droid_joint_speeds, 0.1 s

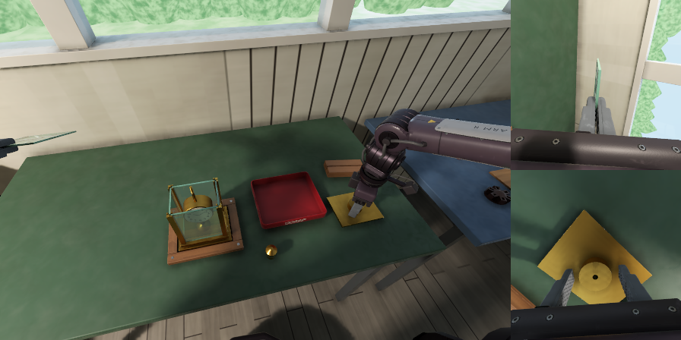R joints 105 62 -126 96 -67 4 -110, 468 -368 27, 0 0 -100, -80 60 0, 64. L joints 148 107 -118 134 -67 -24 24, 497 392 331, 88 7 -47, 47 3 88, 2. Torso joints 691. Base. Head -8 48. Camera 133 -11 601, 67 -10 -74, -14 -99 0

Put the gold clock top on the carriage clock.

[0.01, 0.02, 0.00, 0.03, 0.01, -0.03, 0.01, 0.78, 0.00, 0.00, 0.00, 0.00, 0.00, 0.00, 0.00, 0.97, 0.000, 0.000, 0.000, 0.00, 0.00, 0.00]
